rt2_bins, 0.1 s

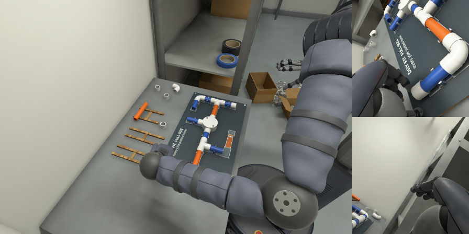R 258 -102 151, 61 61 -50, 36 35 86, 96, tips 15 -12 123, 21 106 124, 4 106 125, -13 107 122, -28 104 102. L 301 532 28, 22 13 -97, -50 86 0, 18, tips 15 -24 124, 15 -70 125, 7 -43 73, -10 -40 66, -22 -39 59. Camera -36 718 700, 54 -41 -73, -61 -79 -1

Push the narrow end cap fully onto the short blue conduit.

0 128 128 128 128 128 128 0 128 128 128 128 128 128 128 128 128 128 128 128 128 128 128 127 132 129 116 150 128 209 128 128 128 128 128 128 128 128 128 128 128 128 128 128 128
